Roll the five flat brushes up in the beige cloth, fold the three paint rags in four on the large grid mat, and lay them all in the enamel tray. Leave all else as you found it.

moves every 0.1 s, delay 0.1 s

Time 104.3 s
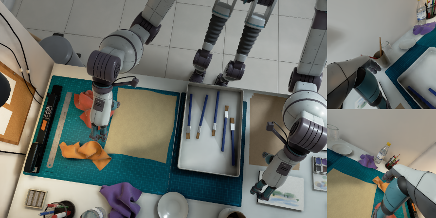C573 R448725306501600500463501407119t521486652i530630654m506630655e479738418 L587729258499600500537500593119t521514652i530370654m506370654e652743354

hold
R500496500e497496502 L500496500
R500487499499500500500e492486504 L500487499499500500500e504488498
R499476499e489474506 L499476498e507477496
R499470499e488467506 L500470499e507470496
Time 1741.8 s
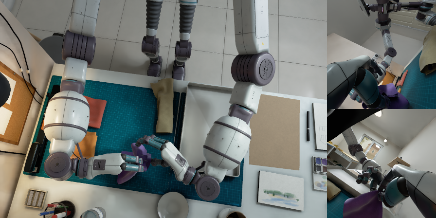C573 R475723266567574498574433498000t523552650i530571653m506570652e418705373 L482730278415550516529569434074t521489653i530395654m506394654e578696346

L496501493504499501500m500501500
L493500493
L492499496i500501500
L492498499
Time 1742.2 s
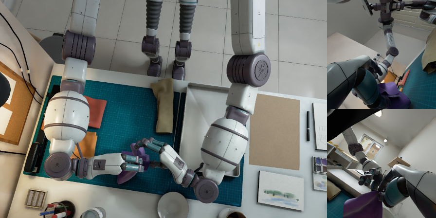C573 R475723266567575498574433498000t523552650i530571653m506570652e418705373 L480730276414549517528572437074t521489653i530395654m506395654e573695345

L494497499t500499500
L493497498
L493498498t500498500i500501500m500502500
L496497501t500496500i500502500m500501500
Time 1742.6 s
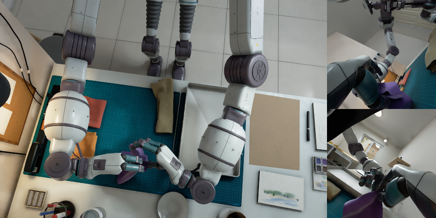C573 R475722266567575498574433498000t523552650i530571653m506570652e418705373 L477729276414549517529572437073t521489653i530396654m506395654e571694344

L500496504t500499500m500501500
L502496505t500498500m500501500
L502495505t500495500i500504500m500503500
L503496504t500498500i500503500e512500502
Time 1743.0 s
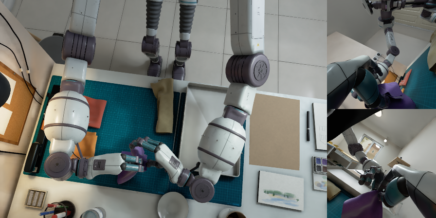C573 R475723266567574498574433498000t523552650i530571653m506570652e418705373 L476727277415549517529572437069t521486653i530397655m506397654e572695345

L504498503501499500500t500497500m500501500
L504499502t500493500i500505500m500503500
L505498502501499500500t500498500i500503500
L505497502501499500500i500501500m500501500
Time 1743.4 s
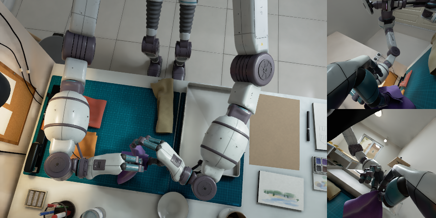C573 R475723266567574498574433498000t523552650i530571653m506570652e418706373 L478726278415549516530572438059t522480653i530402655m506400654e577696346

L504498502501499500500t500496500i500503500m500502500
L502499501t500499500i500501500
Lt500499500i500501500m500501500
Lt500502500m500502500
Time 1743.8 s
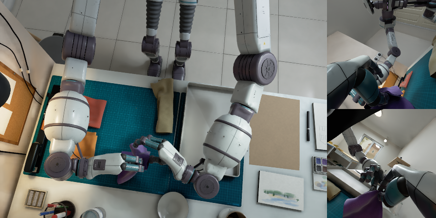C573 R475723266567574498574433498000t523552650i530571653m506570652e418706373 L479726279414549516530573439055t522478653i530405655m506402655e580696347

hold
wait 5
L501501500t500498500i500502500m500502500
L501502500m500501500
L501503500t500492499i500505499m500502499
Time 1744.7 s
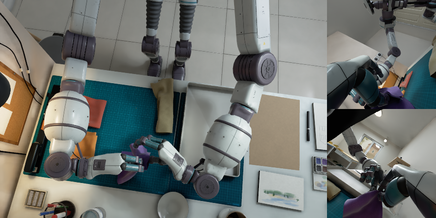C573 R475723266567574498574433498000t523552650i530571653m506570652e418706373 L479726279414549516530573439055t521480653i530405655m506404654e580696347

L501502499500499500500t500498500i500502500m500503500
L501502499499499500500t500496500i500504500m500505500
L501502499t500497501i500503501
L501502500i500504500m500505500
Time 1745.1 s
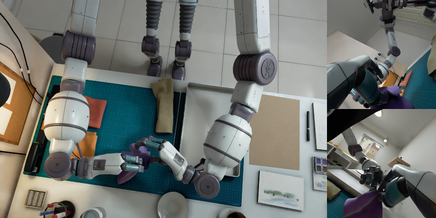C573 R475723266567574498574433498000t523552650i530571653m506570652e418706373 L480727278414549515531573439047t521476653i529408654m506408654e580697347

L501502499t500496500i500505500m500505500
L501503499499500500500t500495500i500506500
L500503499t500495499m500505500
L500502499t500495500i500505500m500505500
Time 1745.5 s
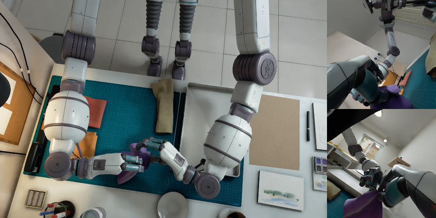C573 R475723266567574498574433498000t523552650i530571653m506570652e418706373 L480727278414549515531572438038t522471654i529413655m506413654e580697347

L501502499t500496500i500505500
L501502498t500497500m500505500
L501502498t499496500i500504500m500505500
L500502498t499496500
